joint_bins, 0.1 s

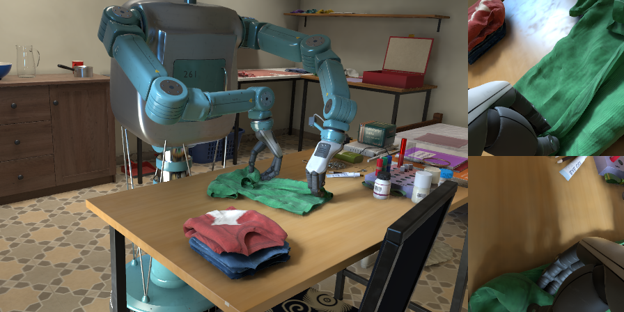R joints 65 6 -87 94 49 -83 41, 365 49 31, -30 -31 -90, 63 64 -44, 22, tips 16 30 123, 21 66 125, 4 69 125. L joints 92 10 -120 53 -59 47 132, 569 84 29, -6 30 -95, -18 94 31, 0, tips 15 -45 122, 16 -59 125, 4 -54 123. Torso joints 277. Base. Camera 1246 -840 440, -71 64 -28, 66 75 4

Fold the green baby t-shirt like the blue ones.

128 128 128 128 128 128 128 66 128 127 128 128 128 128 128 128 128 128 128 128 128 128 128 128 0 128 128 128 128 128 128 128 128 128 128 128 128 128
